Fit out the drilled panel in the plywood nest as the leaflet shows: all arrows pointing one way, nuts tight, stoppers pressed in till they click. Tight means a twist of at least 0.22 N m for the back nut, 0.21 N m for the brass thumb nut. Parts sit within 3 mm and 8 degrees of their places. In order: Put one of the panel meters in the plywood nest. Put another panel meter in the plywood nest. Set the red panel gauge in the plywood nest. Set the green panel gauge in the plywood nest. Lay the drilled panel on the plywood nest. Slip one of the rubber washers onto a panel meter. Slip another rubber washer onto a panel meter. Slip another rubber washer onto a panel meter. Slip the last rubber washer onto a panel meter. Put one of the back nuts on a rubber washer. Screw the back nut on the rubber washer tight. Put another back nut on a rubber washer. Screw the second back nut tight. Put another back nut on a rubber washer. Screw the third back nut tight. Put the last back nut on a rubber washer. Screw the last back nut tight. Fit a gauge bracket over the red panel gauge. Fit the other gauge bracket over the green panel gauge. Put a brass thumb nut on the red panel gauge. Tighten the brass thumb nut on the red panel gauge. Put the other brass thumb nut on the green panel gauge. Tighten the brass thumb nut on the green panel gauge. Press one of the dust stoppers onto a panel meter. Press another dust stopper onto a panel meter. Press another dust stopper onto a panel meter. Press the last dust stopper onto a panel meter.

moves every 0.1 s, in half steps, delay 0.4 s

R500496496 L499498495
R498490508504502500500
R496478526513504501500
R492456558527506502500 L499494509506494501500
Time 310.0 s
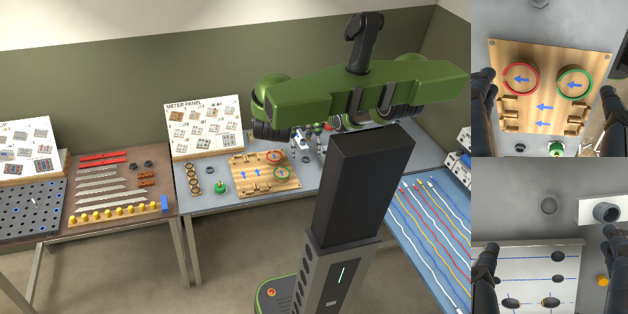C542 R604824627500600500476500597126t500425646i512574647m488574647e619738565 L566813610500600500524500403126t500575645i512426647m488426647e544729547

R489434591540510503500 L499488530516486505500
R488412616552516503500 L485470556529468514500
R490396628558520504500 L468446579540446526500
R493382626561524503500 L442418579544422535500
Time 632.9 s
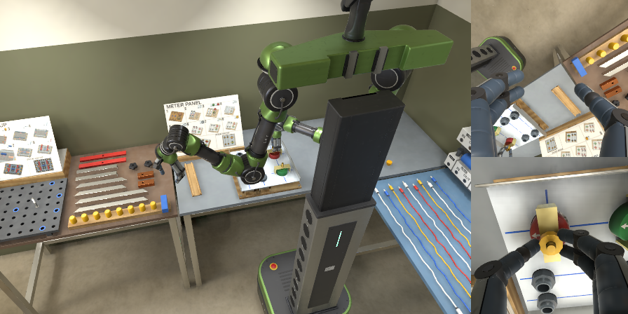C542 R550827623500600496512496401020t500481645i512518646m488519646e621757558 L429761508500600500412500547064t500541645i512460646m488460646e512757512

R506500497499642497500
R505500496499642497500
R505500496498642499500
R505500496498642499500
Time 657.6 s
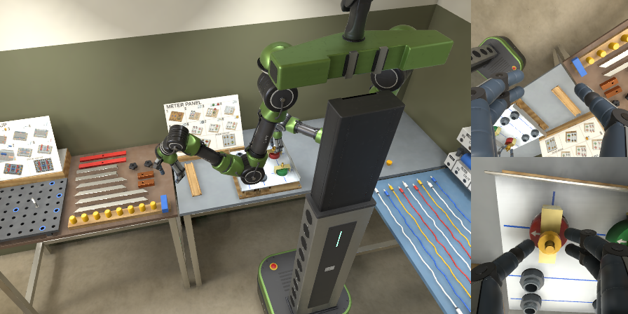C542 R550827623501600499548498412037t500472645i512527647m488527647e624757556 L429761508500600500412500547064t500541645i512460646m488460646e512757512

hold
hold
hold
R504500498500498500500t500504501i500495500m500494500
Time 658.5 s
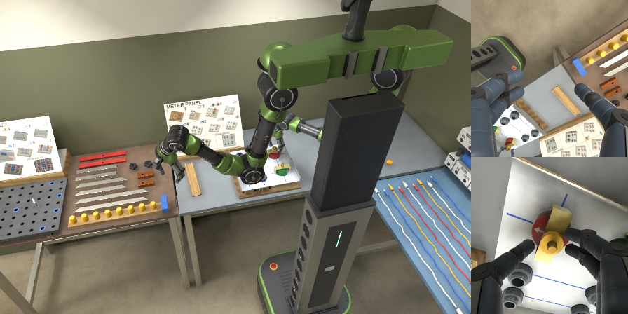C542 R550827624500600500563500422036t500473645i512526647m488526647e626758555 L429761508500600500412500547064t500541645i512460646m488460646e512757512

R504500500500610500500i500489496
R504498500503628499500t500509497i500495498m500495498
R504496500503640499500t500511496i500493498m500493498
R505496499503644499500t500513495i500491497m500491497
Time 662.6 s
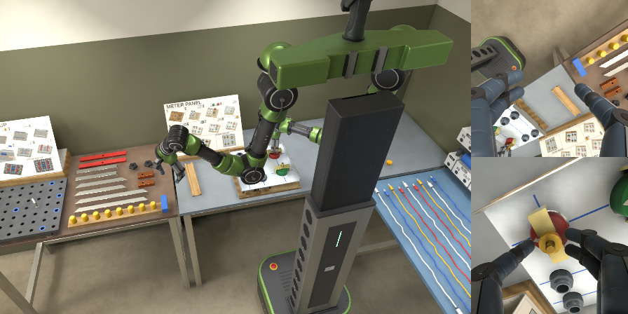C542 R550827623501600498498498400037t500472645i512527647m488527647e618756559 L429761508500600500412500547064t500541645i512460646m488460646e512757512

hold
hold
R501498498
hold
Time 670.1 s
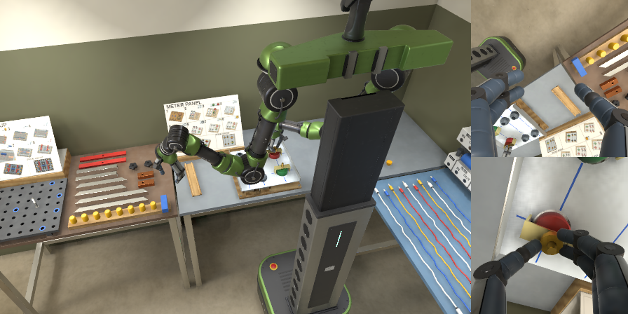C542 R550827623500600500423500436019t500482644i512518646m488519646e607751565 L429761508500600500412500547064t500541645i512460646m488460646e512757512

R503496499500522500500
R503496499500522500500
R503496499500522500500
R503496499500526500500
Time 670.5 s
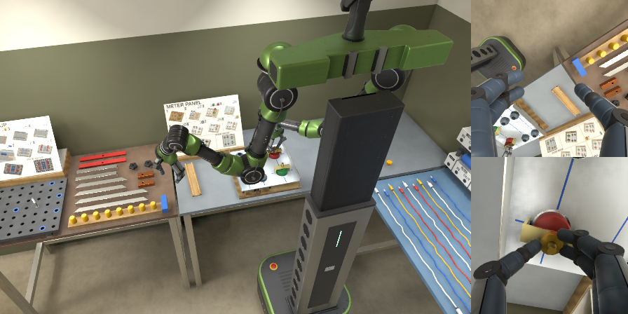C542 R551827623500600500416500446019t500482644i512518646m488519646e605750567 L429761508500600500412500547064t500541645i512460646m488460646e512757512

R503496499500536500500
R503496499500550500500
R503496499501560498500
R503496499501566498500
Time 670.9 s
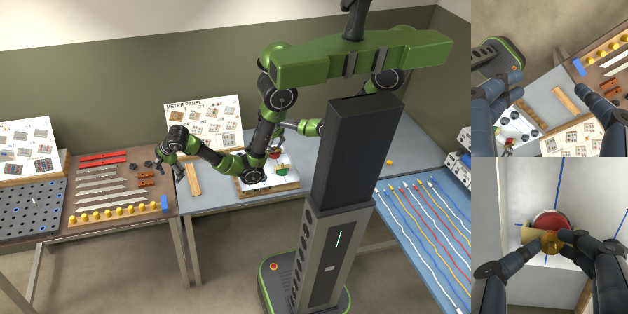C542 R551827623500600499410500457019t500482644i512518646m488519646e604748568 L429761508500600500412500547064t500541645i512460646m488460646e512757512

R503496499500568500500
R502496501500568500500i500487495m500478491
R503496502500556500500
R503496502500542500500
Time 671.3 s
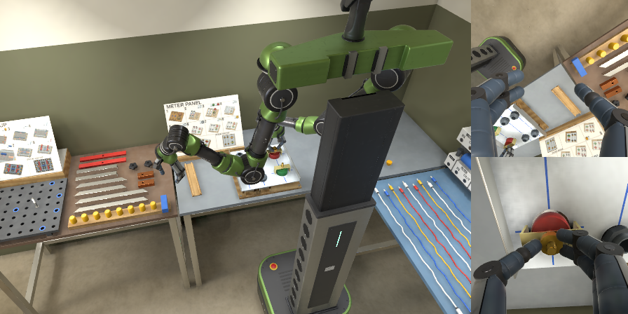C542 R550827623500600500402500481019t500482644i512517645m488519646e601746571 L429761508500600500412500547064t500541645i512460646m488460646e512757512

R503496502500532500500
R503496502500528500500t500518492i500488496
R503496502500526500500
R503496502500528500500
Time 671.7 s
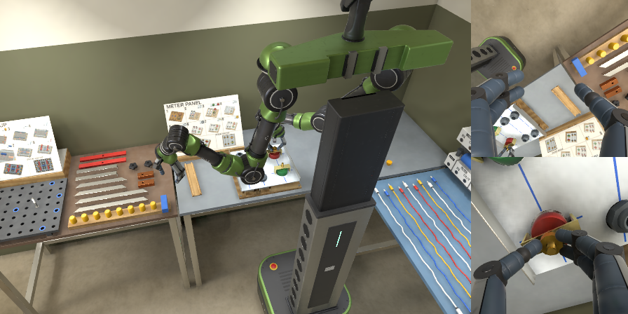C542 R550827623500600500401500515018t500482643i512516645m488519646e598743576 L429761508500600500412500547064t500541645i512460646m488460646e512757512

R503496502500538500500
R503496502500548500500
R503496502500542500500t500517493i500490496m500479491
hold
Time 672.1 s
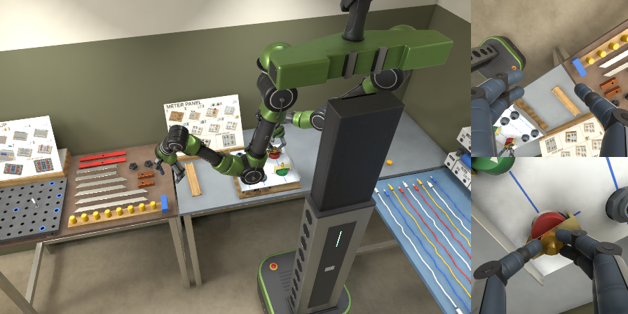C542 R550827623500600500404500529018t500482643i512515645m488519646e597742577 L429761508500600500412500547064t500541645i512460646m488460646e512757512

hold
hold
hold
R503498502502504501500
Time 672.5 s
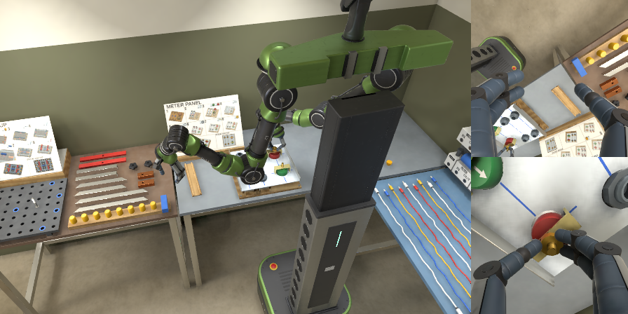C542 R550827622500600499412501548018t500482643i512515645m488519646e597741579 L429761508500600500412500547064t500541645i512460646m488460646e512757512

hold
hold
hold
R503498499500500500500
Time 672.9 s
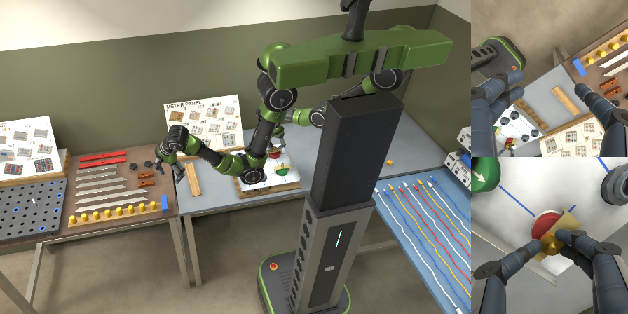C542 R550827622500600499413501550018t500482643i512515645m488519646e597740580 L429761508500600500412500547064t500541645i512460646m488460646e512757512

hold
hold
hold
R503498499500500500500
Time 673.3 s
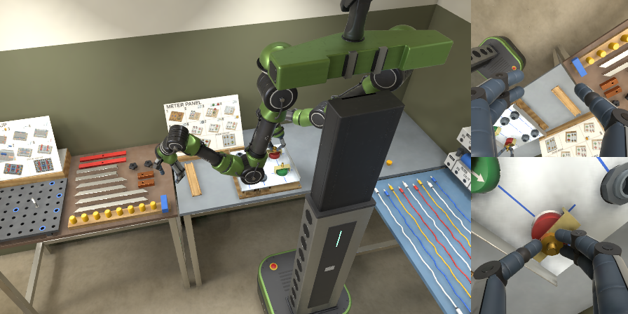C542 R550827623500600500414500551018t500482643i512515645m488519646e597740580 L429761508500600500412500547064t500541645i512460646m488460646e512757512

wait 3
Rt500511496i500494498m500485494
R503498502501500503500t500503499i500498500m500495499
R503496502t500499500i500501500m500501500
R503496502501494503500t500498500i500502500m500502500
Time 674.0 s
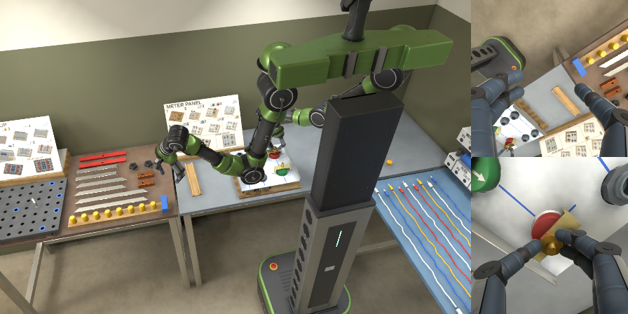C542 R550827623501600499413501550018t500482643i512515645m488519646e597740580 L429761508500600500412500547064t500541645i512460646m488460646e512757512

R503494502502466501500t500497500i500504500m500503500
R503496502502432501500t500496500i500505500m500505500
R504496500500404500500t500493501i500509500m500505500
R504498498500392500500t500495501
R504500498500388500500t500497501i500505500
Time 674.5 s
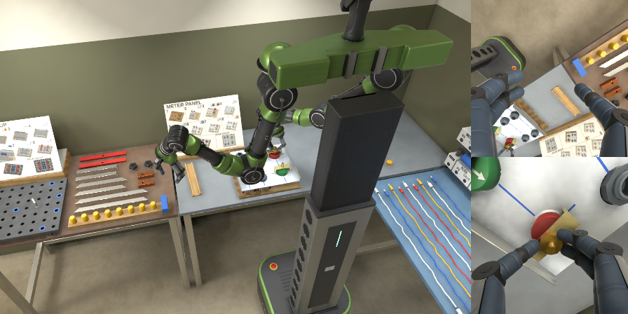C542 R550827623500600499412500548023t500479644i512518646m488521647e597740580 L429761508500600500412500547064t500541645i512460646m488460646e512757512

R503500499503392499500
R503500499501420498500
Rt500499500
hold
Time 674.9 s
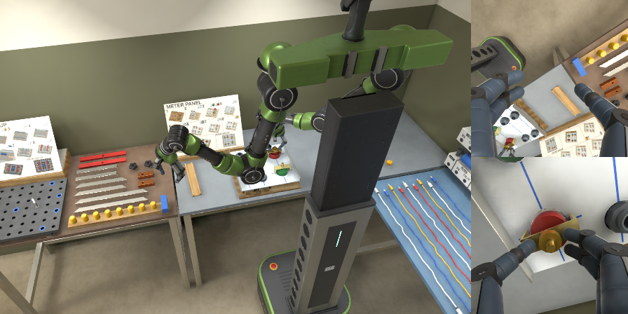C542 R550826623499600499400499501035t500473645i512526646m488526647e599743575 L429761508500600500412500547064t500541645i512460646m488460646e512757512

hold
hold
hold
R504500498502500501500t500508500i500492500m500491500
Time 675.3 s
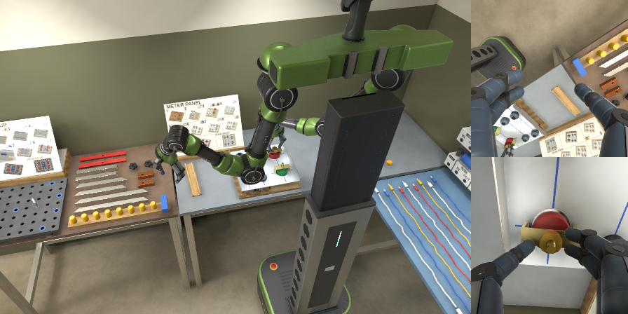C542 R550827623500600499408500460037t500472645i512527646m488526647e603747570 L429761508500600500412500547064t500541645i512460646m488460646e512757512

Rt500511500i500489500m500489500
Rt500508501i500493501m500496500
R503500499501500503500t500507498i500494499m500493498
Rt500516493i500488495m500486494
Rt500520490i500484493m500481493
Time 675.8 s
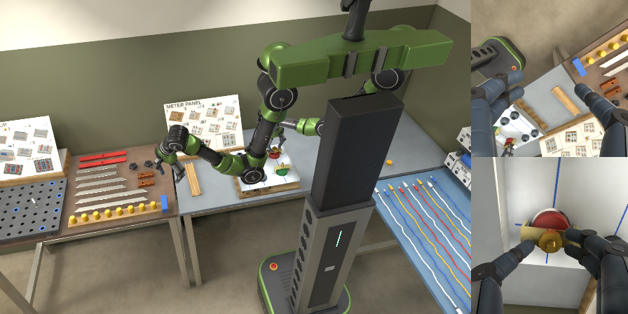C542 R550827624500600500409500459034t500473645i512526646m488525647e603748569 L429761508500600500412500547064t500541645i512460646m488460646e512757512

hold
R501498498500502500500t500521490i500483493m500481493
R501498498500512500500
R501496498500526500500
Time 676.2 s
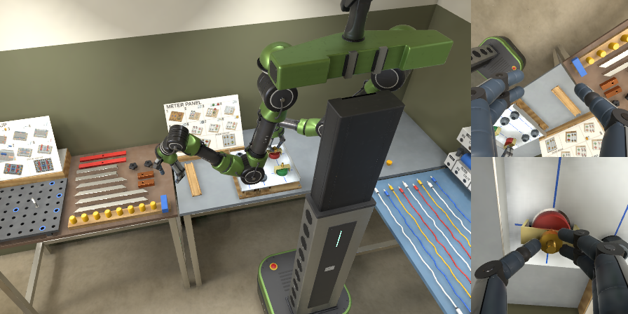C542 R550827624499600500409500459020t500482645i512518646m488519646e603748569 L429761508500600500412500547064t500541645i512460646m488460646e512757512

R502496497500536500500
R502496497500542500500t500524488i500481492m500479491
R501496498500544500500t500527486i500478491m500476490
R501498498500546500500t500530484i500476490m500474489
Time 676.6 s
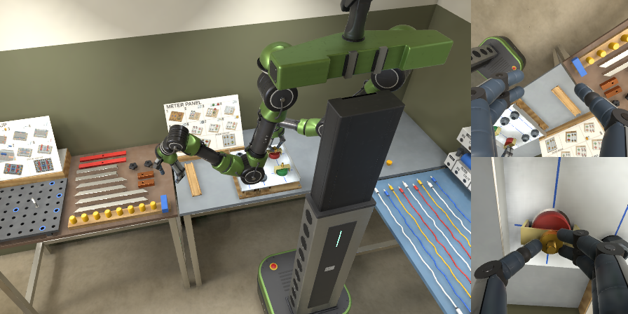C542 R550827624499600500408499461018t500482644i512518646m488518646e603748569 L429761508500600500412500547064t500541645i512460646m488460646e512757512

R501498498500546500500i500477490m500473488
R502496501500546500500
R502496501500534500500
R502496501500522500500
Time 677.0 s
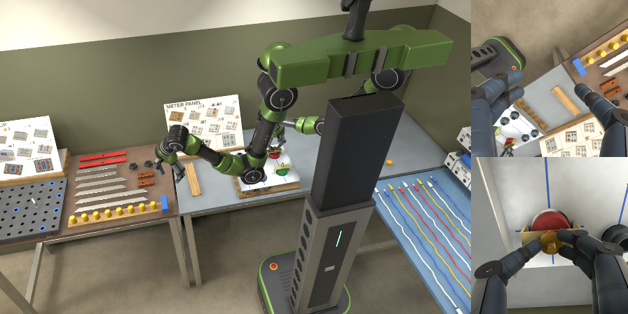C542 R551827623499600500402499480017t500482644i512517645m488518646e601746571 L429761508500600500412500547064t500541645i512460646m488460646e512757512

hold
hold
hold
R501498498502502501500t500523489i500483493m500479492
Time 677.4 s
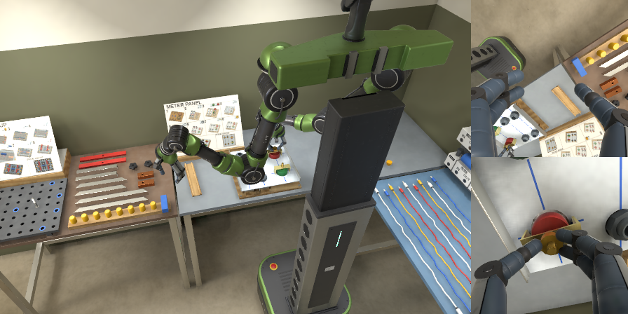C542 R551827623499600500400499502018t500482644i512516645m488518646e599744574 L429761508500600500412500547064t500541645i512460646m488460646e512757512

R501498498502500501500t500508497i500494498m500492498
Rt500499500i500501500m500501500
Rt500498500i500502500m500502500
R504494498506502506500t500498500i500503500m500503500
